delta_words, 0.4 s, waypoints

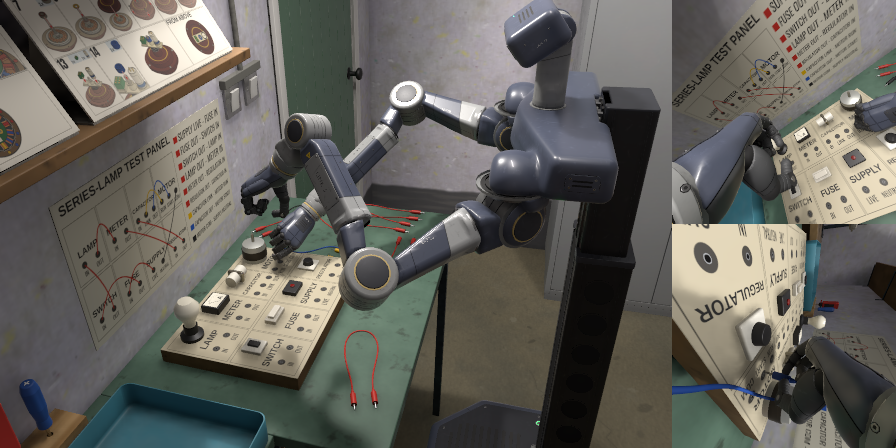R -200 809 1273, -74 66 15, -21 -1 -98, 0, tips 16 36 106, 18 57 109, 6 45 62, -10 43 56, -22 42 51. L -174 591 1069, 0 100 0, 95 0 -30, 10, tips 18 -30 106, 18 -65 107, 6 -43 75, -10 -40 66, -22 -39 60. Base. Camera 874, -2 50 87, 100 5 0

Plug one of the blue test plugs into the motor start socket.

R right 7 down 4 away 3 cw 4 tipright 3 close 1t502509496i502489494m500500500r500500500l500500500 L away 1 tipaway 0 open 1t499501500i500501500m500500500r500500499l500500500 B500500500
